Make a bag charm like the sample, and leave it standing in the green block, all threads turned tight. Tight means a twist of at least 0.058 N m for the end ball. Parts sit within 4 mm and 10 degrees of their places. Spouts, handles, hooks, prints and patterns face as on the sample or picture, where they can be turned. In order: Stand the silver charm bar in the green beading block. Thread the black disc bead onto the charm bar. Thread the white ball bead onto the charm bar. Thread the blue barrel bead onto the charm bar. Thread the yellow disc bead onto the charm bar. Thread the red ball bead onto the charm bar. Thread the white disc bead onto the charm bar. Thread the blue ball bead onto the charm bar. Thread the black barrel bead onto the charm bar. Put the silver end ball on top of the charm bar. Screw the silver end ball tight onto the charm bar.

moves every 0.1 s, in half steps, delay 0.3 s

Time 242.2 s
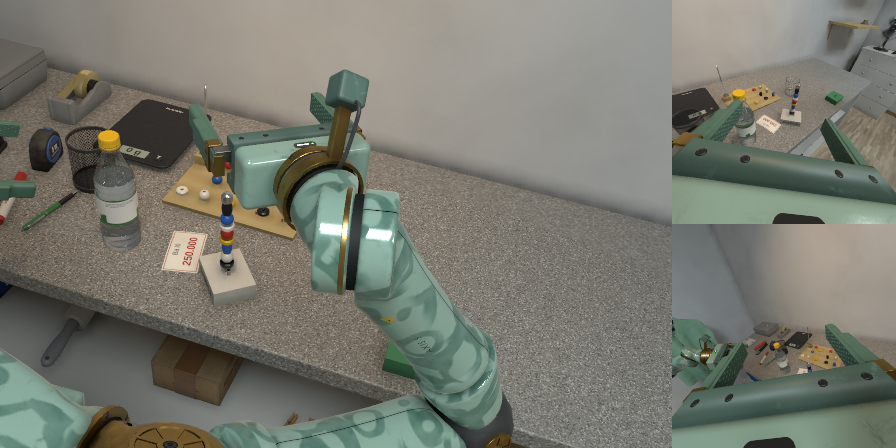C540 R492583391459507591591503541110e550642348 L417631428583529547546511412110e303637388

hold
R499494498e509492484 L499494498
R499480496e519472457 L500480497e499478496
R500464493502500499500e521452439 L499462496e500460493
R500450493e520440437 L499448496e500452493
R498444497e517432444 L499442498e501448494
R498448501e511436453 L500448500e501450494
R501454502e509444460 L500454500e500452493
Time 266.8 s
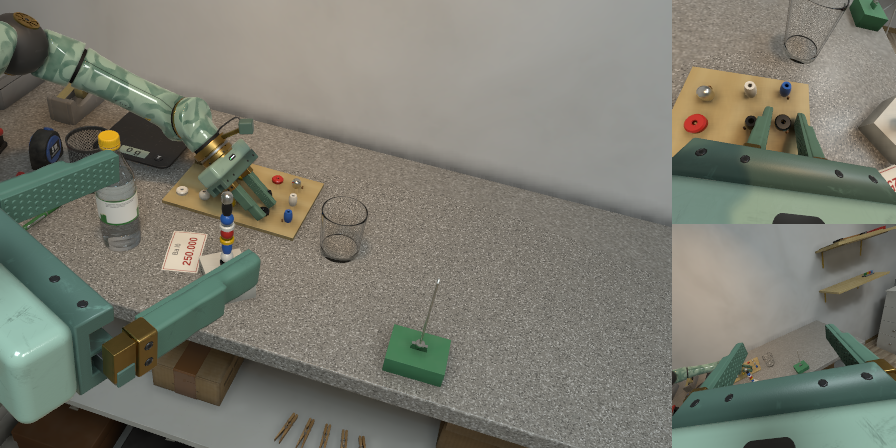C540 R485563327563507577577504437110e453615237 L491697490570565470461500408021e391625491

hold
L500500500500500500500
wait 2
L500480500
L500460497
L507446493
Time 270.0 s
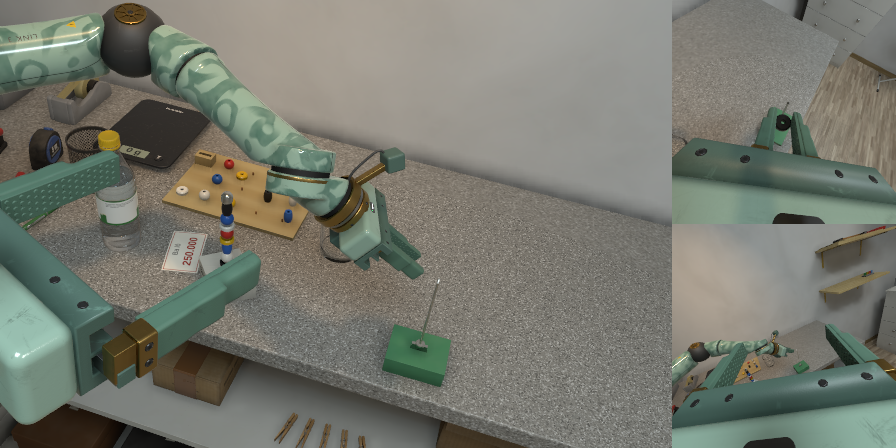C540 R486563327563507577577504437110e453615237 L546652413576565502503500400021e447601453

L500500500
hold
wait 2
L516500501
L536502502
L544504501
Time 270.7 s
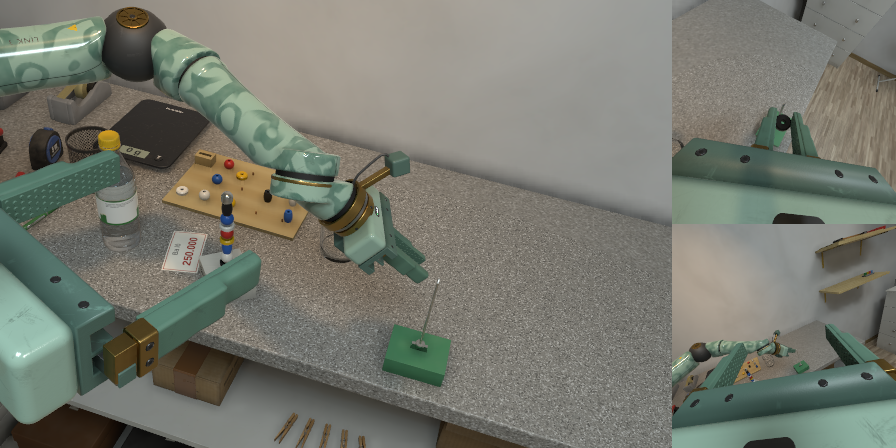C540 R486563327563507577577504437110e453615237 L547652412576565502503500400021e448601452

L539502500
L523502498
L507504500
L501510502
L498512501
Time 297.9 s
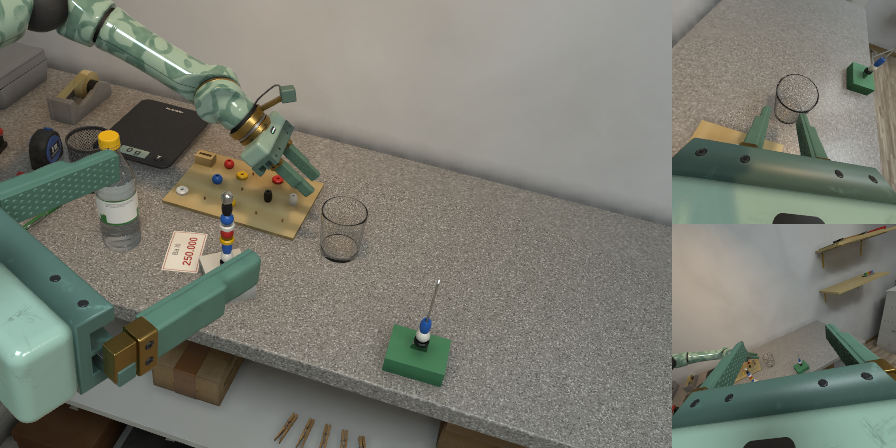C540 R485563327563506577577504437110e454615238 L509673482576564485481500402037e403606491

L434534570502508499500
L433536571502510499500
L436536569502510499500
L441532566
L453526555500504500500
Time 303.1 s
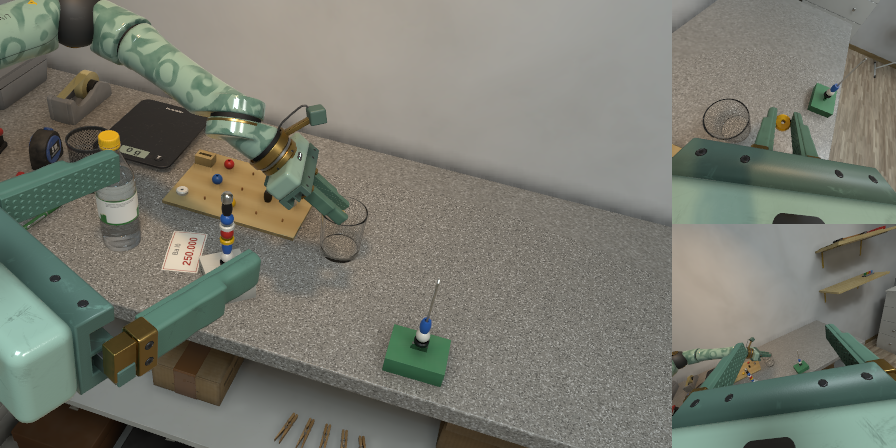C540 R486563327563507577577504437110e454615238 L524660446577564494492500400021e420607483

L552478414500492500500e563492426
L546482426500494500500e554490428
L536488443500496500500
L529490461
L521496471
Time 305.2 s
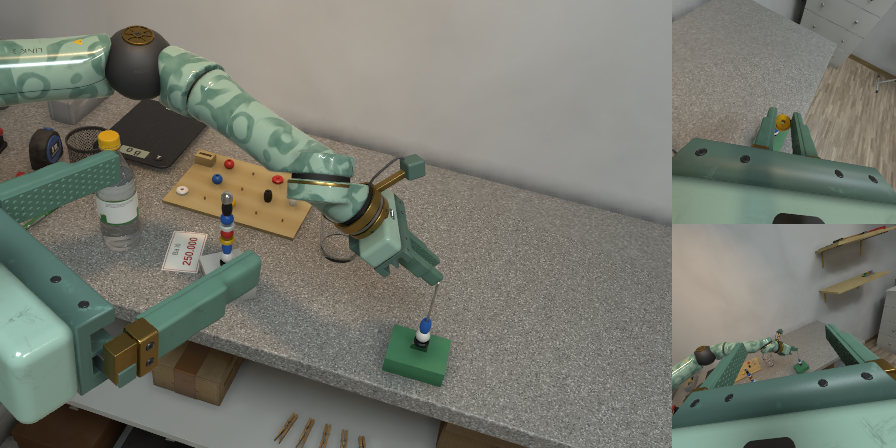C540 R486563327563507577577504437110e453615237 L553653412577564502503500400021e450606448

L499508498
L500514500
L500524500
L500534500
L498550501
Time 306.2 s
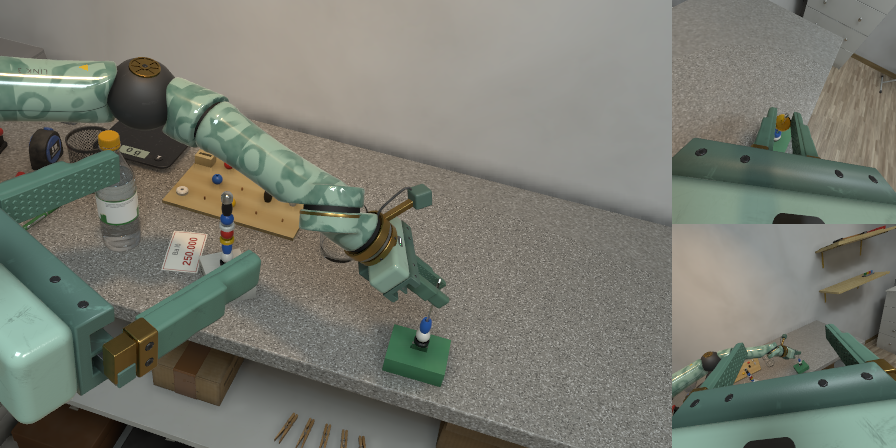C540 R486563327563507577577504437110e453615237 L557665412577564502503500400021e451615443

L498512501
hold
hold
hold
L500498500500500500512
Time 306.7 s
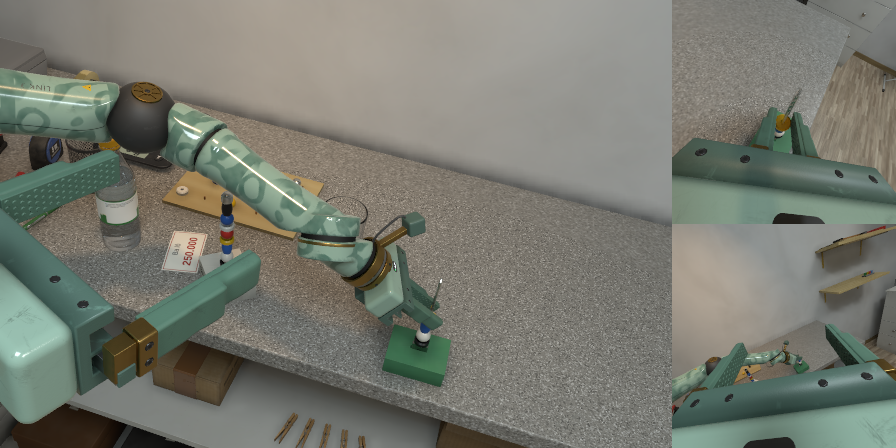C540 R486563327563507577577504437110e453615237 L557675412577564502503500400021e451621440

hold
hold
hold
L489496498
L470490499
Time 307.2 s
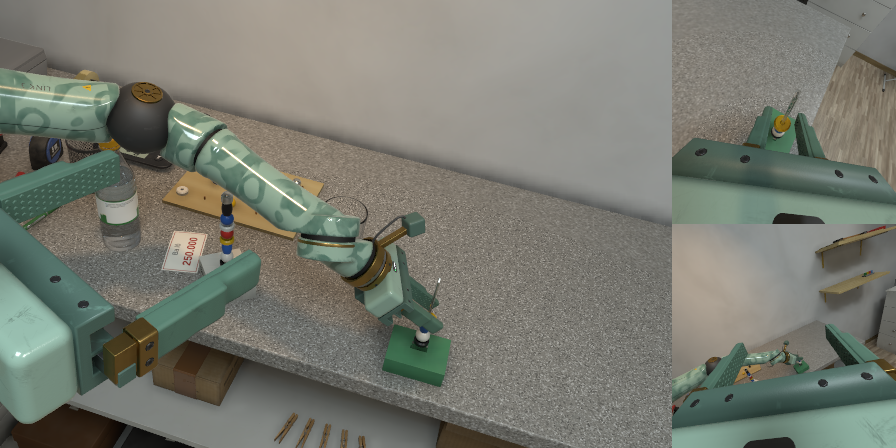C540 R486563327563507577577504437110e453615237 L557675412577564502503500400033e451621440

L457484508
L448480519
L447482542500504500500e468474573
L451480569500506500500
L453482589498508501500
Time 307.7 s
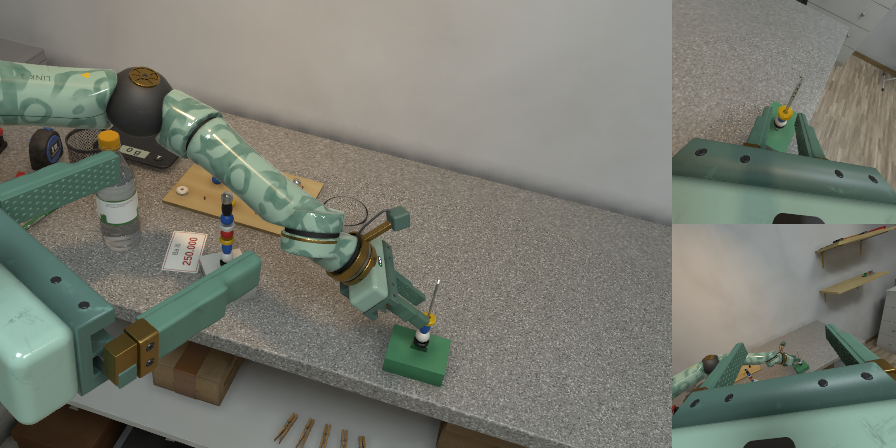C540 R486563327563507577577504437110e453615237 L550673413577563502503500400033e449619447

L453484594498508501500
L451486593500508500500
L448490590500508500500e433482569
L447496588500508500500e433482561
L445500589500508500500e431486555
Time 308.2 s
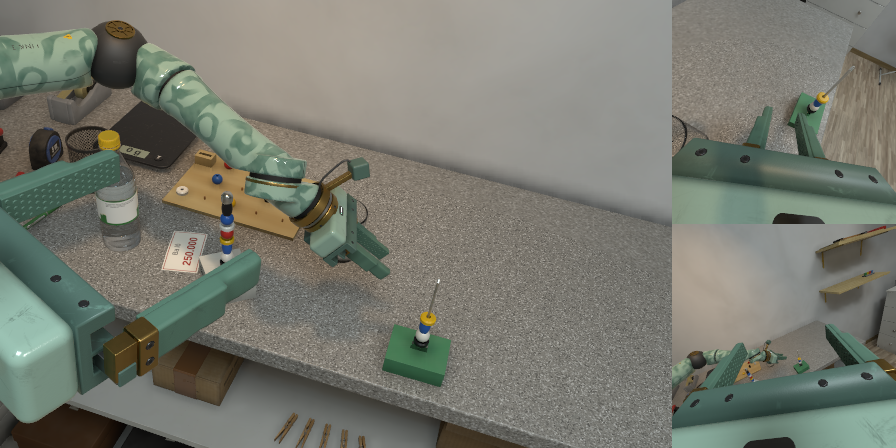C540 R486563327563507577577504437110e453615237 L537668433577563498497500400033e436613468

L443506586498508501500e431490548
L443506586498508501500e429488542
L440510586500508500500e430488537
L439510584500508500500e437484529
L440512586500508500500
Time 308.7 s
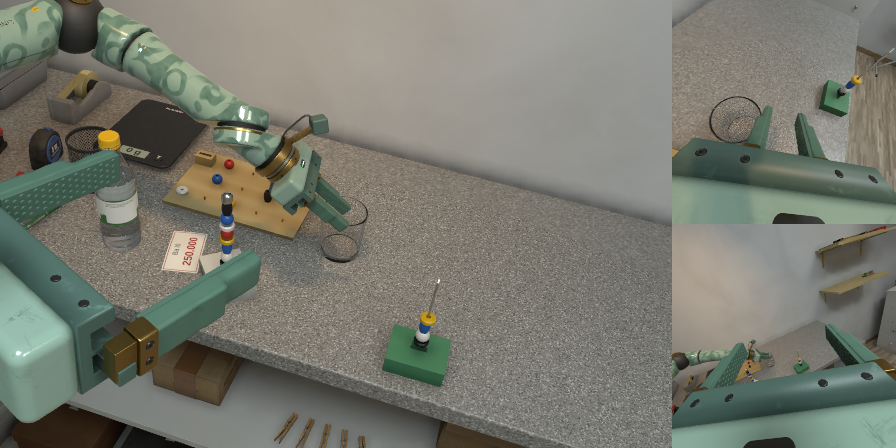C540 R486563327563507577577504437110e454615238 L523668457577563492489500401033e418610484

L444512583500508500500
L442514582500508500500
L440514581500508500500
L437518581500508500500
L439520580500508500500
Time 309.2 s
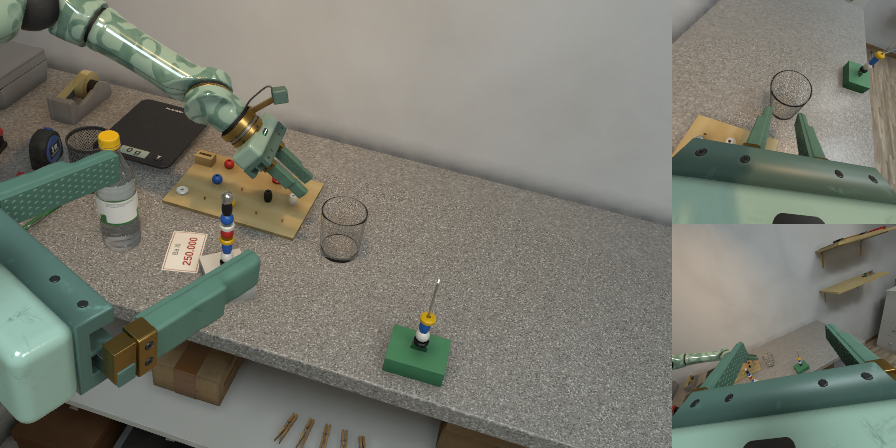C540 R486563327563507577577504437110e453615237 L507671479576563486482500402033e400606492

L439524577500508500500
L437530574502508499500
L436534572502508499500
L433536571502508499500
L439534567502508499500
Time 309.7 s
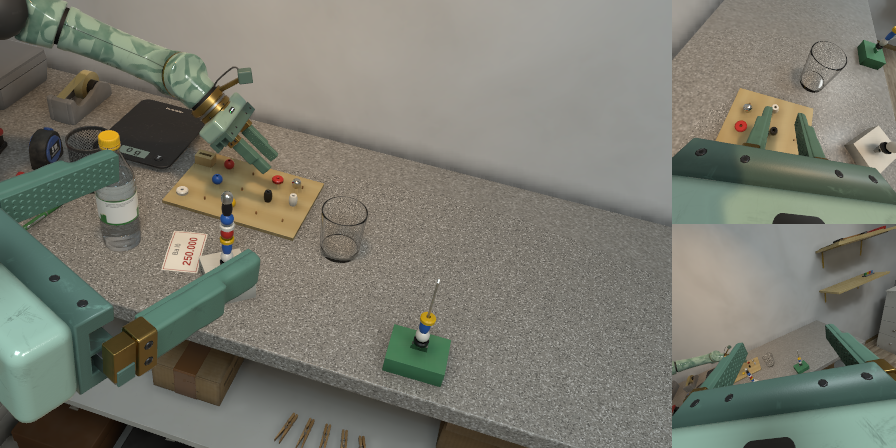C540 R486563327563507577577504437110e453615237 L490677501575564481476500403033e385613494

L445534561500506500500
L453530552500504500500
L467522540
L480512527
L489506512
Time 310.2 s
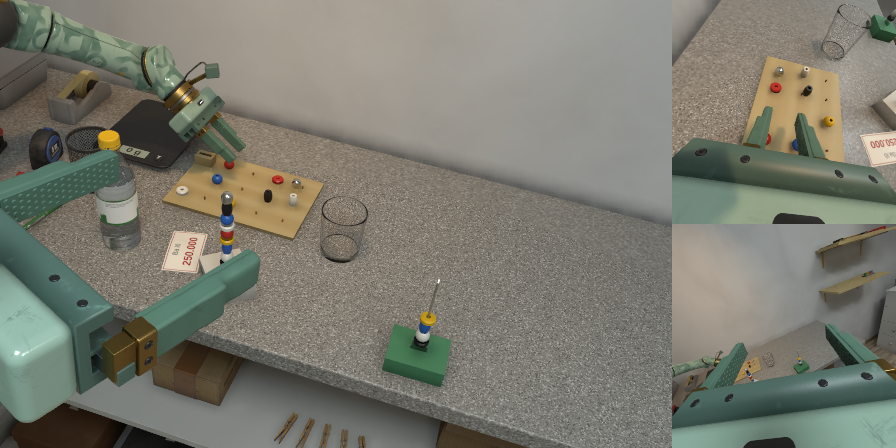C540 R485563327563507577577504437110e453615237 L473687519574564477470500405033e380617494

hold
hold
L500500500
hold
hold
hold
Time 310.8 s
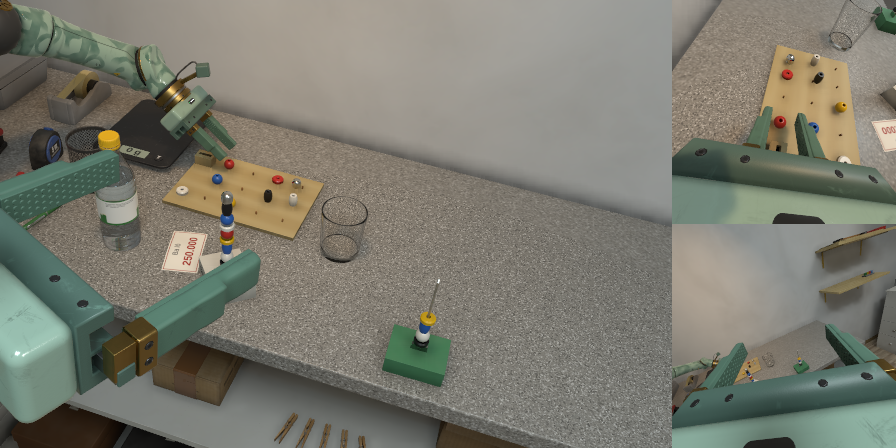C540 R485563327563507577577504437110e453615237 L469690524574564477470500405033e381620494

L504508499
L509518499
L510526498500502500500
L506526498
L503522500
L502518499
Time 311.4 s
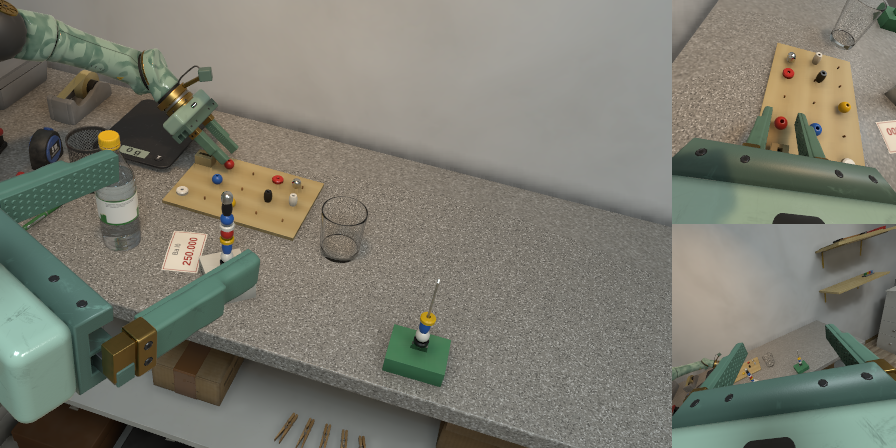C540 R485563327563507577577504437110e453615237 L470692524573564476469500405033e383621493

L500510500
hold
hold
L500500500500500500480
hold
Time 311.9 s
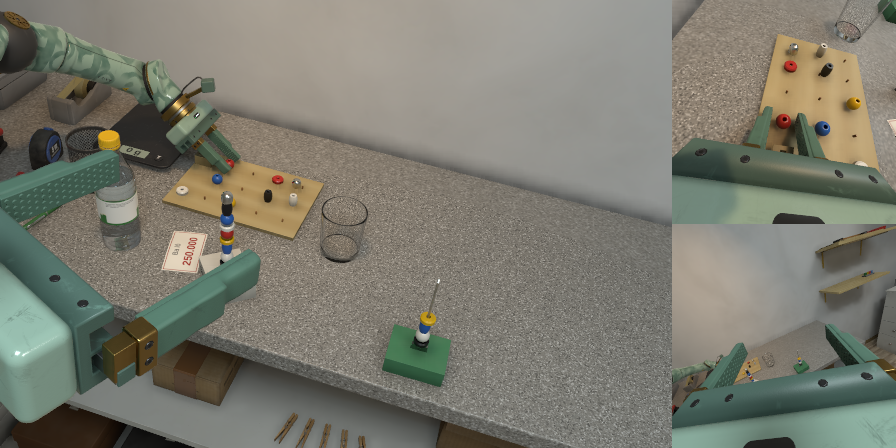C540 R486563327563507577577504437110e453615237 L471697523573564476469500405033e387625492

hold
L498498501
hold
hold
L500500500500500500490
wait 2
L499498498
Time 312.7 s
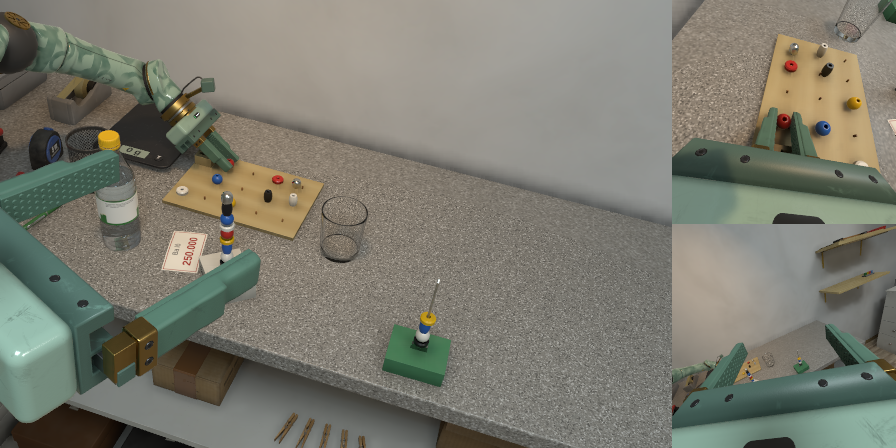C540 R485563327563507577577504437110e453615237 L471697524573564476469500405019e387625492

hold
hold
hold
L500480500
L500460497
L508446487
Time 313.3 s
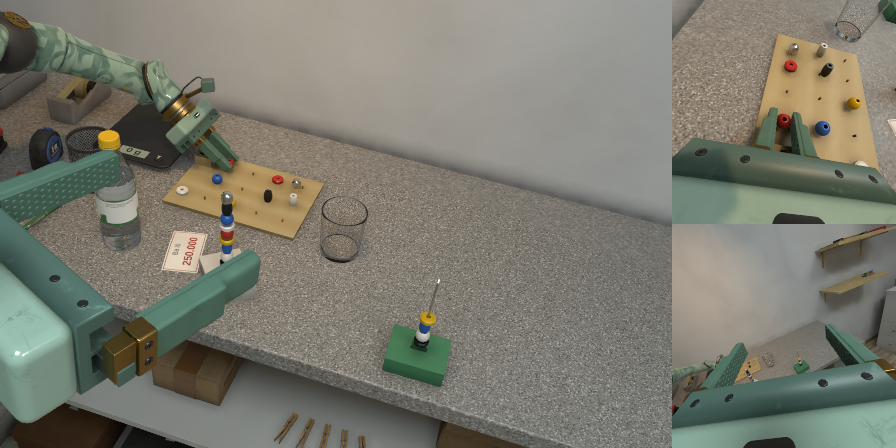C540 R485563327563507577577504437110e453615237 L471697523573564476469500405019e387625492

L517444471500498500500
L534450447500494500500
L546460426500494500500
L554464416498494501500e501474504
L554466416498492501500
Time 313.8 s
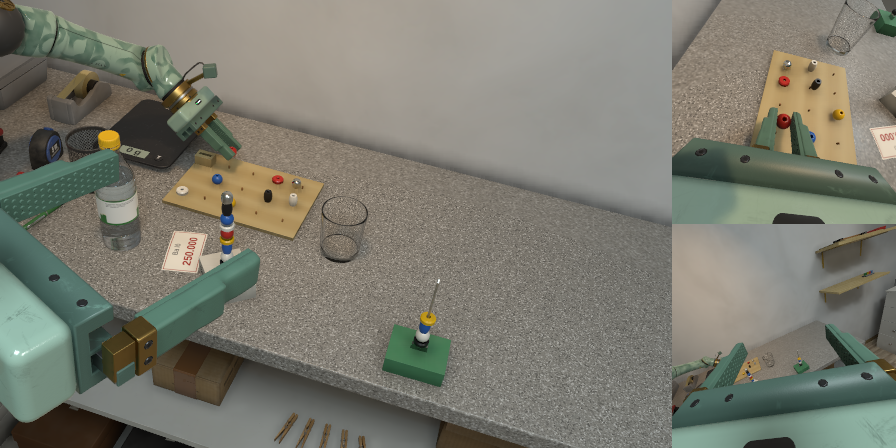C540 R485563327563507577577504437110e453615237 L473687521573564477469500405019e382619494

L554464416500492500500
L552464414500492500500
L554464416498492501500
L554466416498492501500
L554466416498492501500
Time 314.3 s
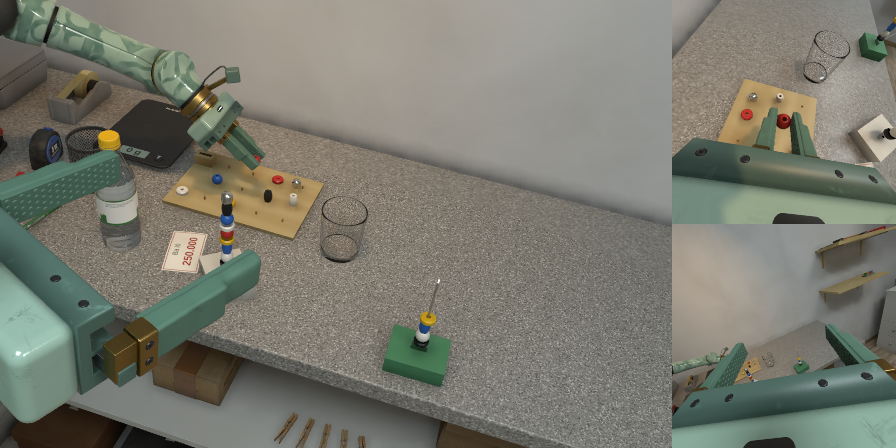C540 R486563327563507577577504437110e453615237 L487677500575564482476501403019e381612495

L554468416500492500500
L555470418500490500500
L556470417500490500500
L556472417500492500500
L555474415500492500500e574496473
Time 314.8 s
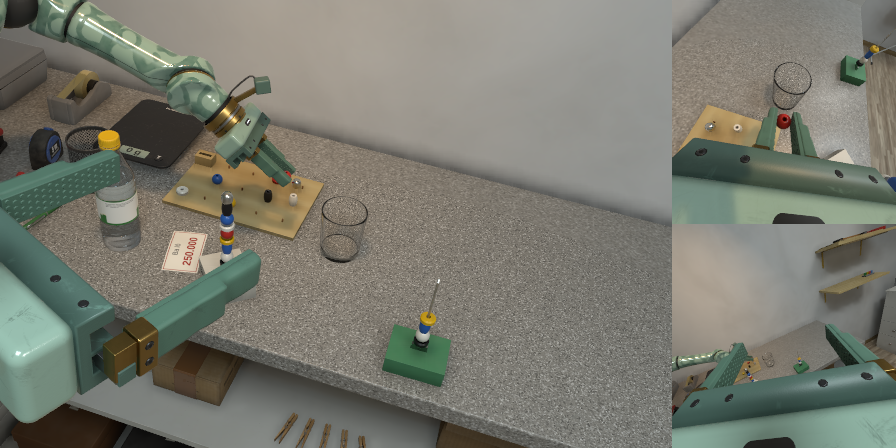C540 R486563327563507577577504437110e453615237 L502668477576564487482500402019e393607494

L555478415500490500500
L557478414500490500500
L555478415500492500500
L555478415500492500500e578492448
L555480415500492500500e576492442
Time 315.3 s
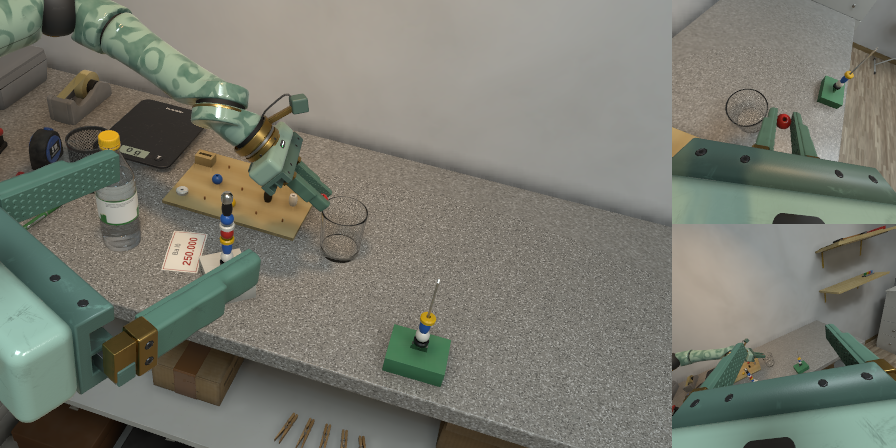C540 R485563327563507577577504437110e454615237 L518661454576564493490500400019e412606487

L556480412500492500500e575490433
L557478414502492499500e570490426
L553478419502492499500e564492424
L546484429e551498433
L539488444499496498500e541496440
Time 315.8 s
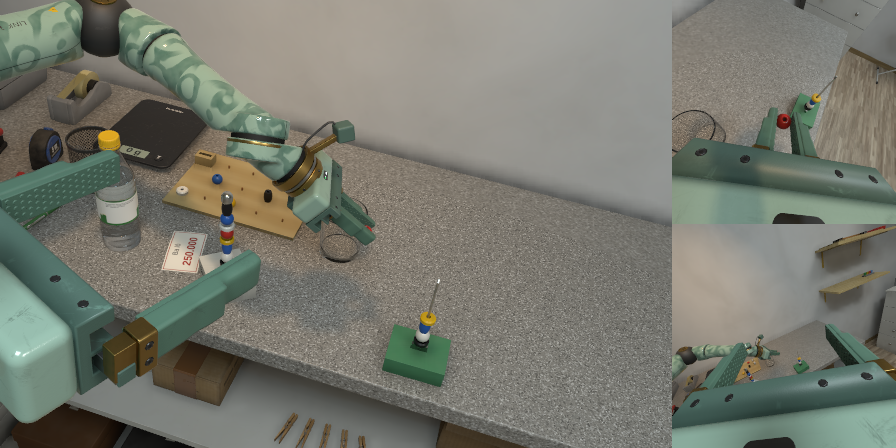C540 R486563327563507577577504437110e454615237 L533656431577564498498500400019e433604472

L530492459e528496453
L522494472e519502467
L510500486
L504500495
L502498499
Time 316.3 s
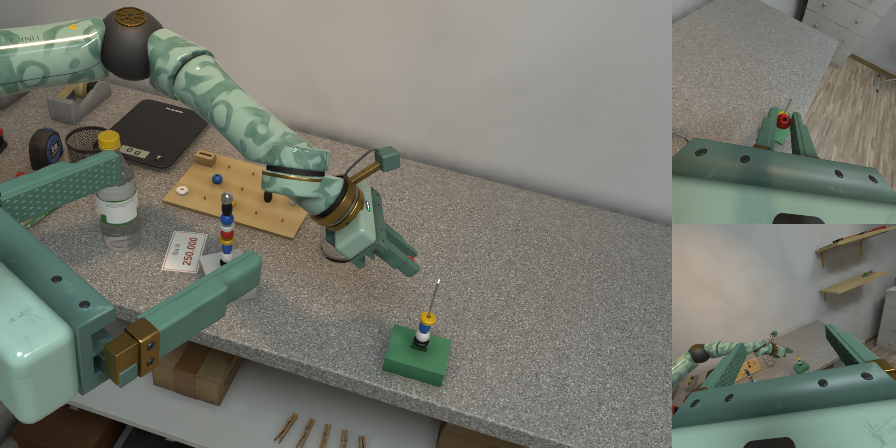C540 R486563327563507577577504437110e453615237 L546652413577564502503500400019e446603455

hold
hold
hold
hold
L517500503
L534502503
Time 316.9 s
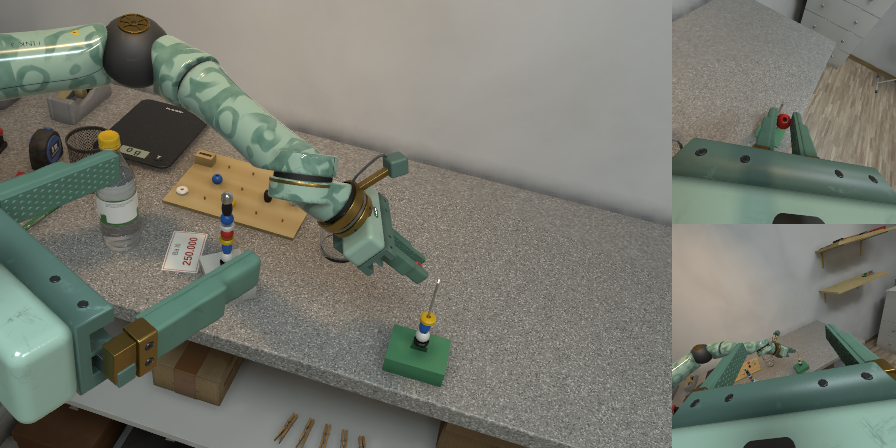C540 R486563327563507577577504437110e453615237 L547652411577564502503500400019e447604453

L543502502
L539502504
L524504503
L506506501
L500508500
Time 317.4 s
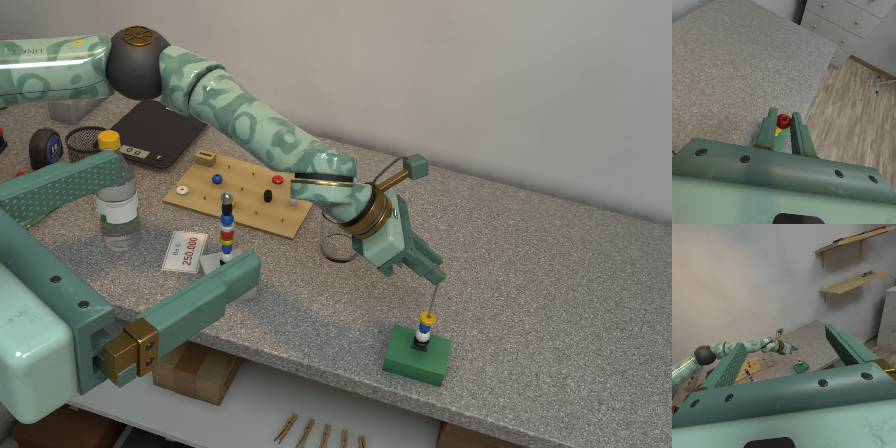C540 R486563327563507577577504437110e453615237 L555652412577564502503500400019e450605448

L500516500
L500532500
L498548501
L498562501
L498570501
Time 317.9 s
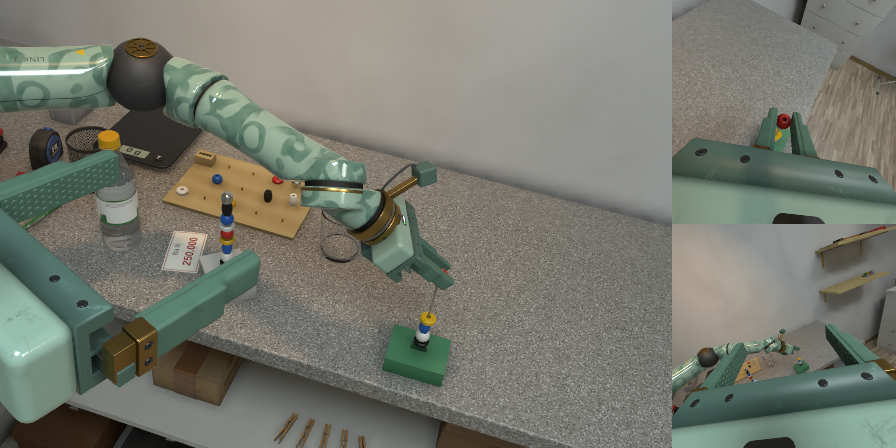C540 R486563327563507577577504437110e453615237 L557656412577564502503500400019e451608445

L498556501
L499536498
L499518498
hold
L498498501
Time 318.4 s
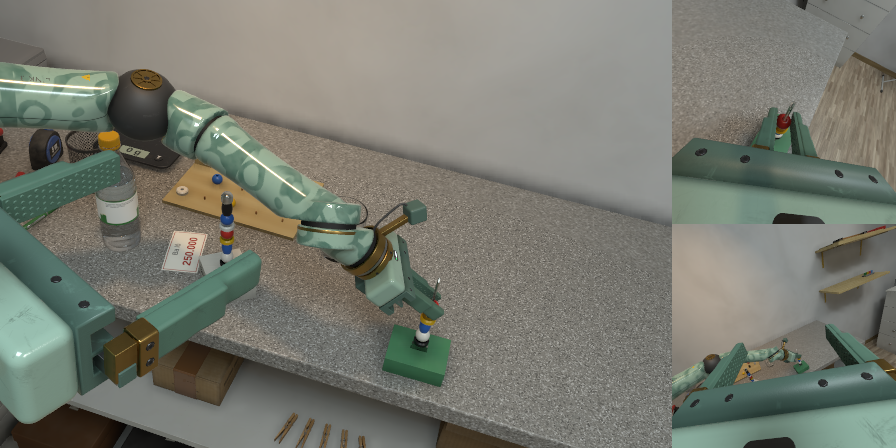C540 R486563327563507577577504437110e453615237 L557671412577564502503500400019e451617442

hold
L498498501500500500511
hold
hold
hold
L497498500
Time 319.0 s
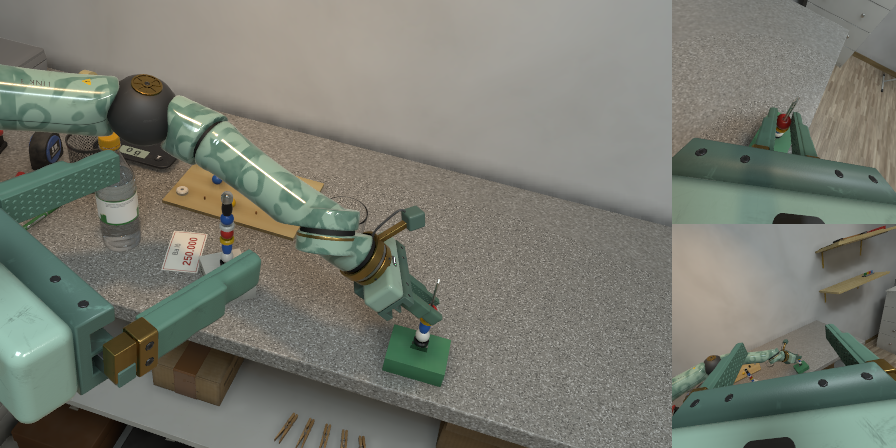C540 R486563327563507577577504437110e453615237 L556673412577564502503500400019e451619442

L480492499
L460486501500500500507
L447484515501502502500
L441486534501506502500e467474575
L442490560501514502500e455476585
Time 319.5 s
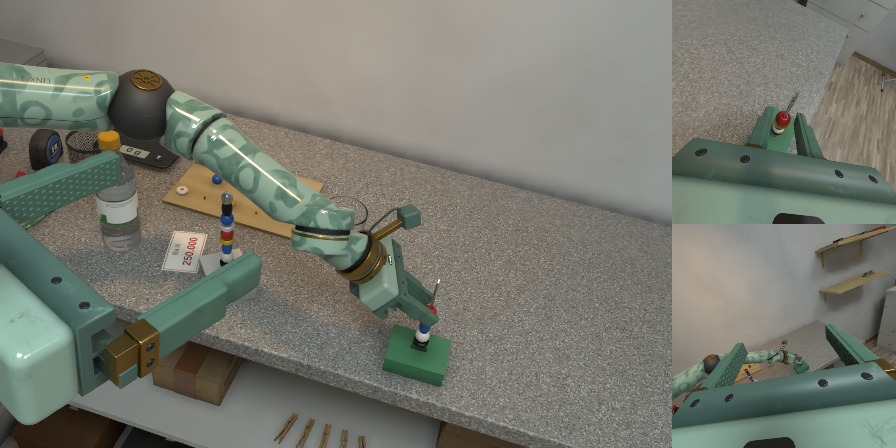C540 R486563326563507577577504437110e453615237 L554672412577564502503500400037e450618444

L442496582501518504500e442482592
L442498595501518504500e433484589
L442500595501520504500e431482580
L443496593500520503500e430478571
L442496592500520503500
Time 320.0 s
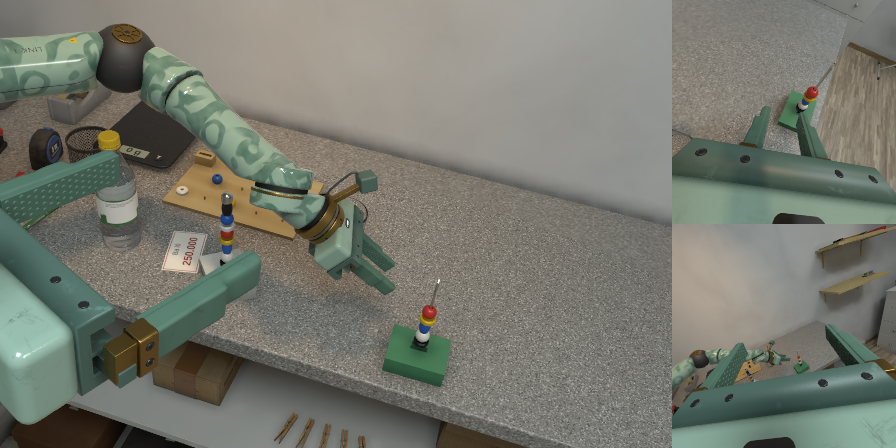C540 R486563327563506577577504437110e454615237 L539669426576565495493501400037e440612464

L441496590501520504500
L438500592501520504500
L434502587500520503500
L431506583501520502500
L423512576502520503500
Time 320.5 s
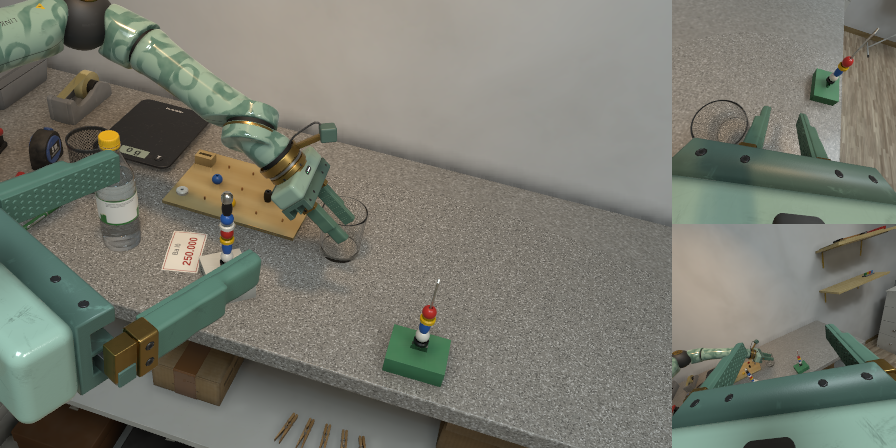C540 R486563327563506577577504437110e453615237 L523669451571568483475502403037e421607482

L416518568502520503500
L412522562502520503500
L409524554501520504500
L406528551500520503500
L407530548501518502500
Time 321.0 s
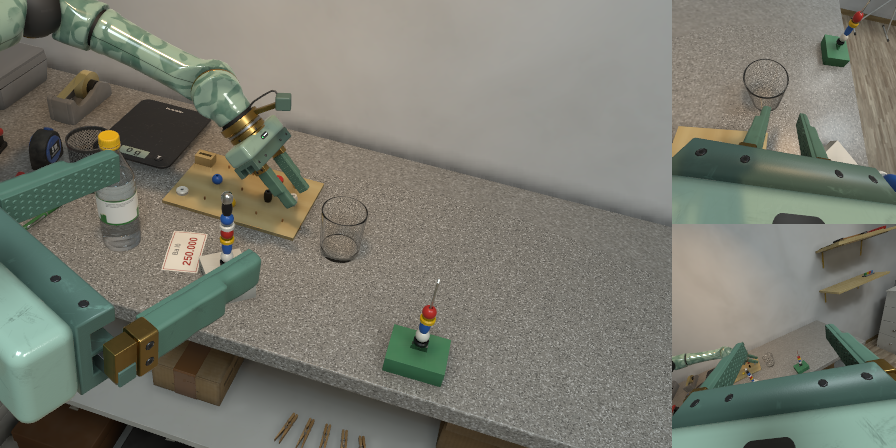C540 R486563327563507577577504437110e453615237 L503672472566570472459502409037e400609492

L405530549502518503500
L404528548502520503500
L405530549502520503500
L405530549501520502500
L412530549501518502500
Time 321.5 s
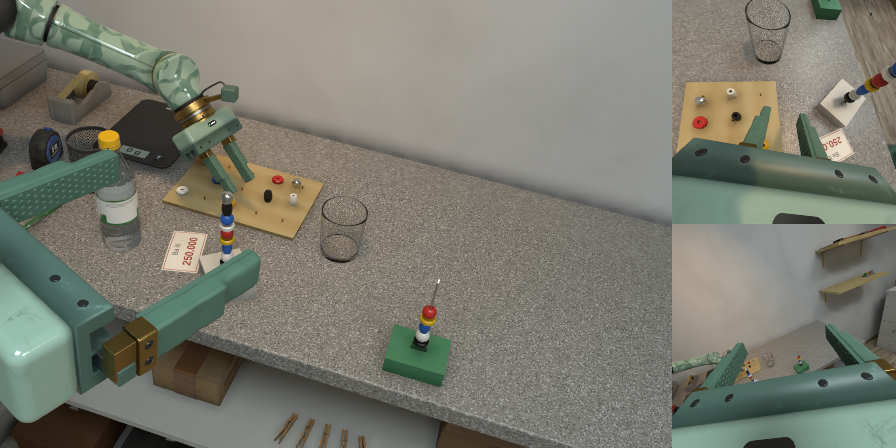C540 R485563327563507577577504437110e453615237 L477680485558572462444501417037e381612495

L423528544502514503500
L442522536
L462516529
L480510517
L490506507
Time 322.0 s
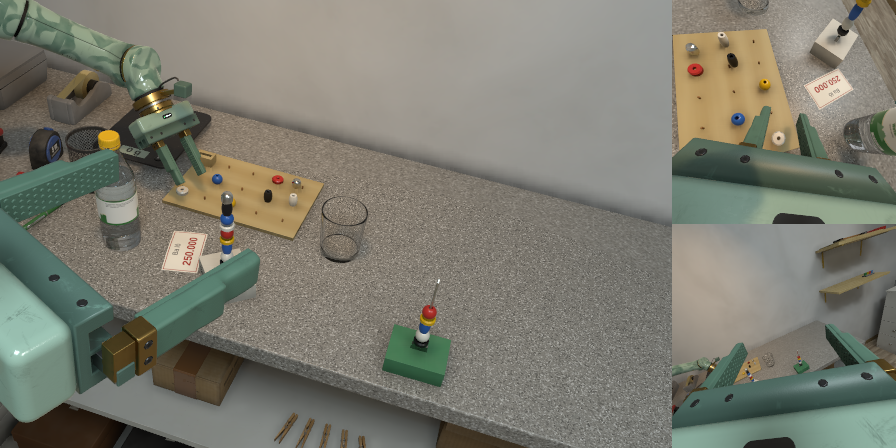C540 R485563327563507577577504437110e453615237 L454688498550574455432501426037e371611495

hold
hold
hold
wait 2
L503508498
L508520494497502500500
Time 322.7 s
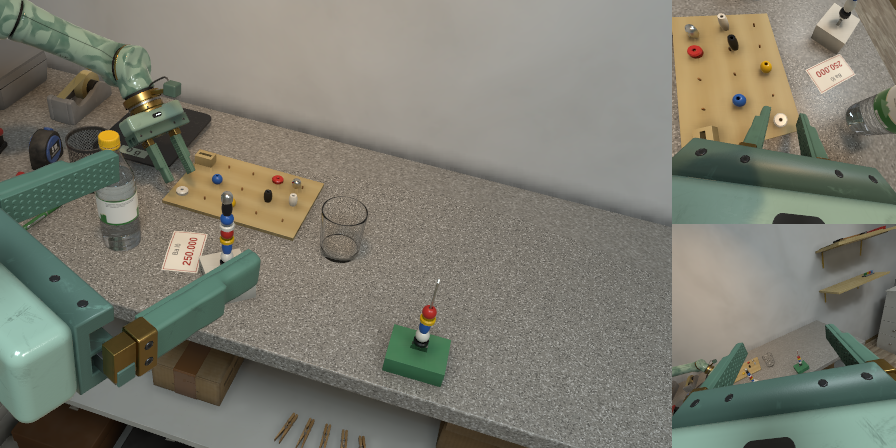C540 R485563327563507577577504437110e453615237 L450690501549574455432500427037e369611494

L508526494
L507526495
L502524496
L500520497
hold
L500502500
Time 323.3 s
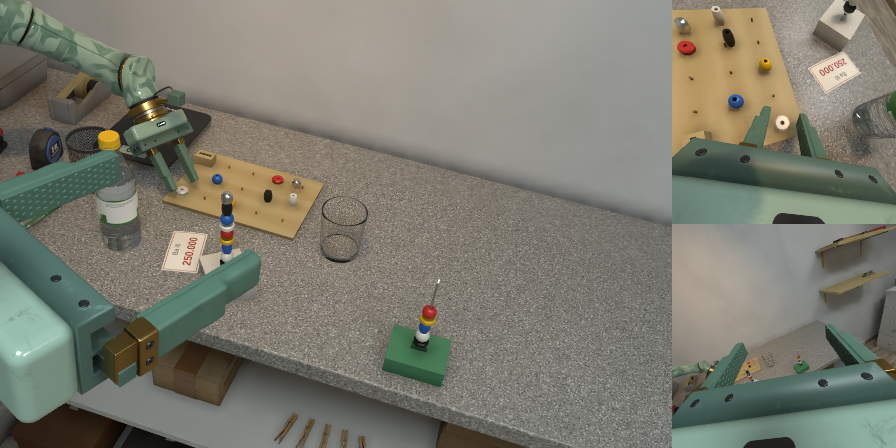C540 R486563327563507577577504437110e453615237 L452695500549574453431499427037e373614495

L498500501500500500479
hold
hold
L500500500
hold
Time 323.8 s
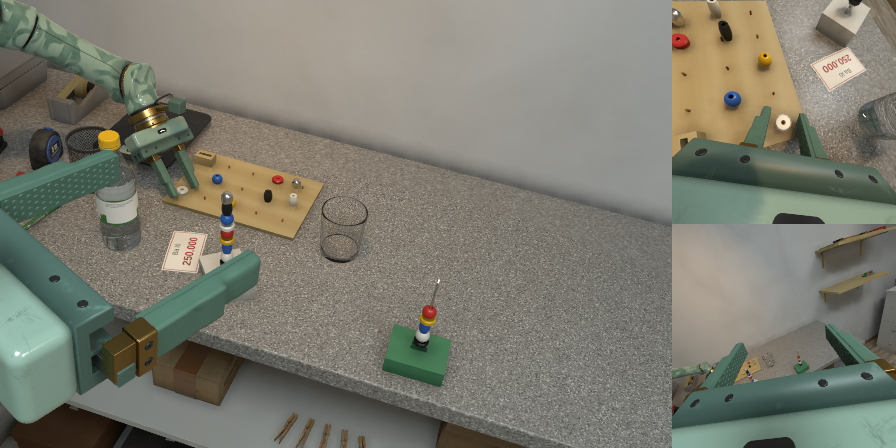C540 R485563327563507577577504437110e453615237 L452697500549574453431500427023e374615495

L500500500500500500494
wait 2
L500480500
L502460499
L508444490500498500500
L519440479500496500500
L540442460500490500500
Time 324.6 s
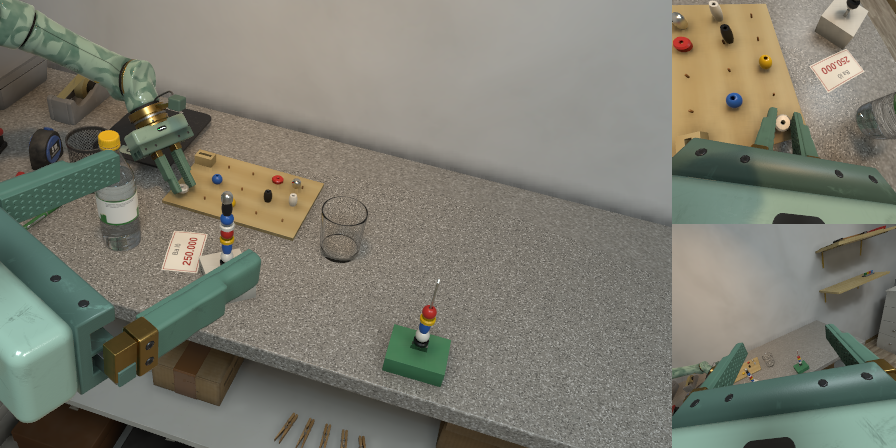C540 R486563327563507577577504437110e453615237 L452695500549574453431500427021e374614495

L559444444500486500500
L566446437500484500500
L567448436498484501500
L566448437498484501500
L567448439500482500500e532490504
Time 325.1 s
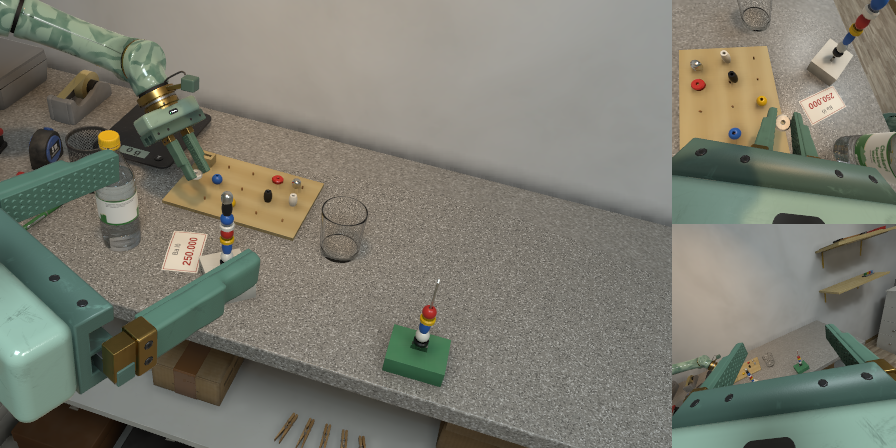C540 R485563327563507577577504437110e453615237 L462680490553574458438500422021e369610495

L567448439499482498500
L567446436499484498500
L565452435498484501500
L567452436498482501500
L569458435500482500500
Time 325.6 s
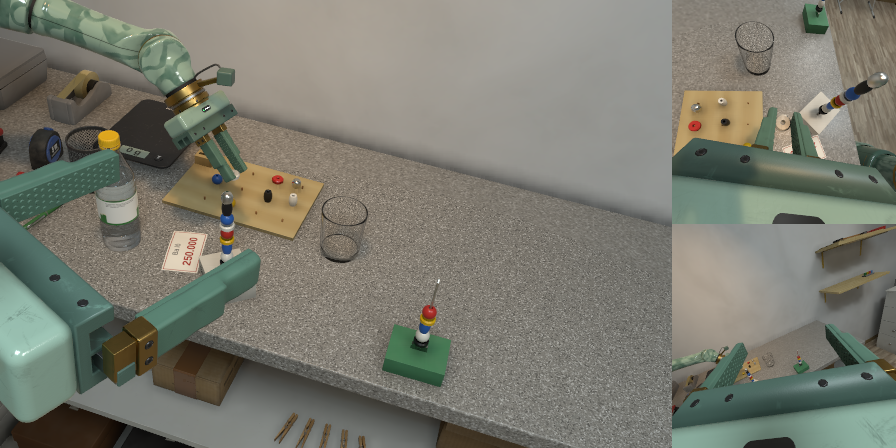C540 R485563327563507577577504437110e453615237 L481666474559574466450500413021e376608495

L572464432500482500500
L572472432500480500500e590484479
L574480431500480500500
L574488431500480500500
L576494430500480500500
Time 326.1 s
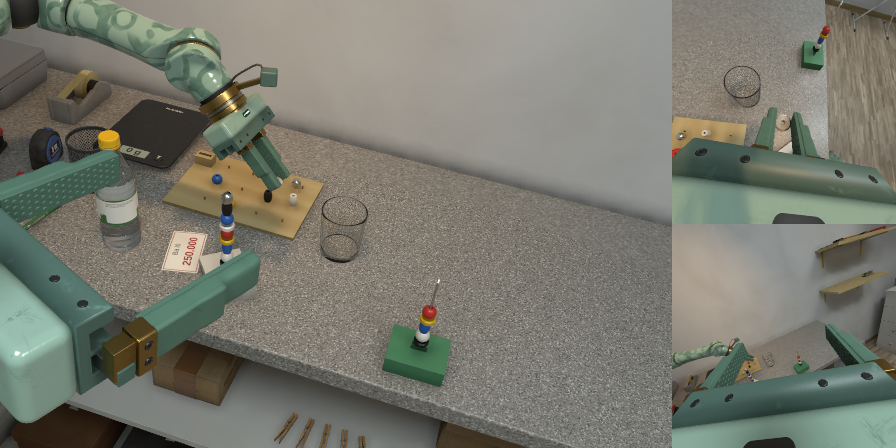C540 R485563327563507577577504437110e453615237 L500654456563574476465499406021e394606493

L576496430500480500500
L576498430500480500500
L574500428500480500500
L574500428500480500500
L574500431500480500500e578496416
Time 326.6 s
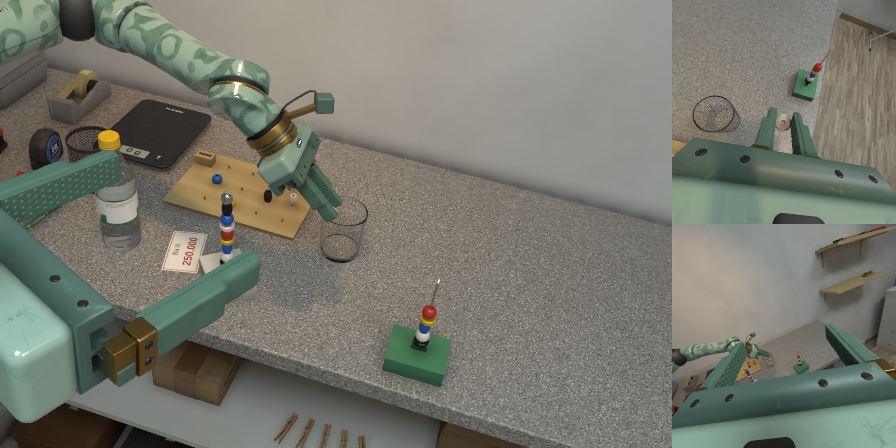C540 R486563327563507577577504437110e453615237 L520652437566574487482499402021e420604483

L571500433500480500500e574492407
L560500443502486499500e558496415
L548500457502490499500e539506434
L535502470e528508449
L526500482
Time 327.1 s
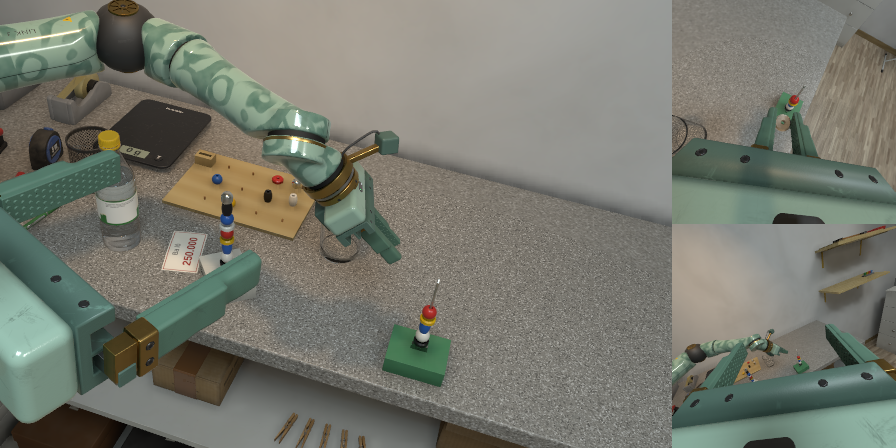C540 R486563327563507577577504437110e453615237 L541652418567574499499499400021e442603461

L516498489
L507500495
hold
hold
hold
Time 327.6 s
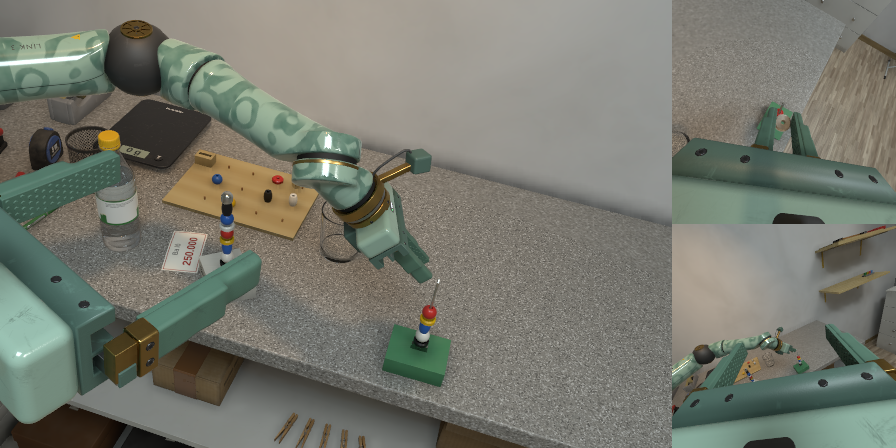C540 R486563327563507577577504437110e453615237 L549652411567574502503500400021e449604448

hold
hold
L516502501
L531504503
L536506502
L534504503
